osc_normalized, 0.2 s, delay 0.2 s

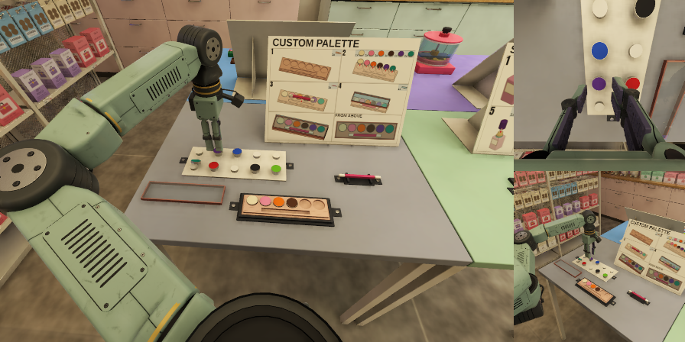R 736 159 61, 0 0 -100, -100 0 0, 40. Camera 236 6 473, 68 5 -73, 7 -100 0

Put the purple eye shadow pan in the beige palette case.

[0.006, -0.004, -0.094, 0.000, 0.000, 0.000, 0.34]
